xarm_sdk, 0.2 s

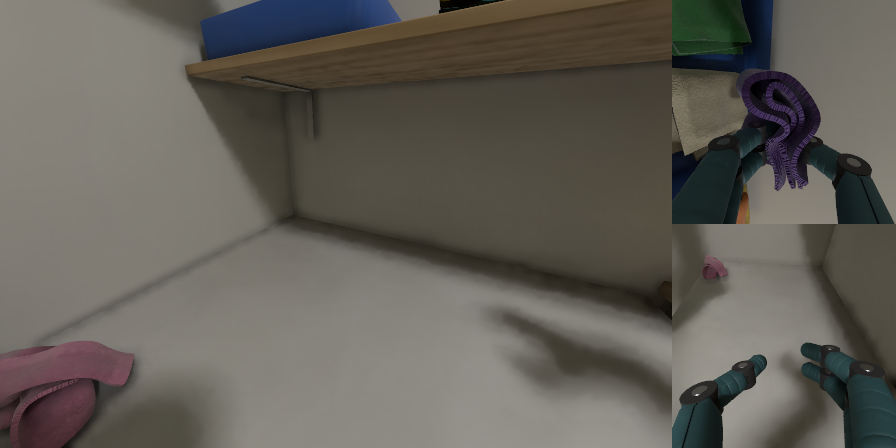R 451 -227 982, 16 80 -58, 99 -11 12, 35, tips 0 -26 146, 12 25 146, -12 26 147. L 693 271 1359, 87 0 -49, 49 0 87, 4, tips 0 14 145, 12 -8 148, -12 -7 147. Base. Head 26 24. Camera 191 40 1073, 82 40 -41, 43 -90 0
right.set_servo_cartesian([450.6, -226.5, 981.6, 168.3, -53.6, 93.1])
right.set_gripper_position(234)
right.move_thumb(0.0, -26.5, 145.6)
right.move_index(11.5, 25.1, 146.5)
right.move_middle(-11.5, 25.5, 146.9)
left.set_servo_cartesian([693.3, 271.3, 1358.7, 119.6, 0.1, 90.3])
left.set_gripper_position(30)
left.move_thumb(0.0, 13.8, 145.5)
left.move_index(11.5, -8.4, 147.6)
left.move_middle(-11.5, -7.0, 147.3)
base.move(0.0, 0.0, 0.0)
head.move(25.8, 24.1)

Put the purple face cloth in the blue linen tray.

right.set_servo_cartesian([450.6, -226.4, 981.4, 168.3, -53.6, 93.1])
right.set_gripper_position(236)
right.move_thumb(0.0, -26.6, 145.5)
right.move_index(11.5, 25.2, 146.4)
right.move_middle(-11.5, 25.8, 146.9)
left.set_servo_cartesian([706.8, 273.4, 1348.7, 119.6, 0.1, 90.3])
left.set_gripper_position(0)
left.move_thumb(0.0, 1.2, 140.7)
left.move_index(11.5, 3.7, 142.8)
left.move_middle(-11.5, 3.6, 142.7)
base.move(-0.2, -0.1, 0.0)
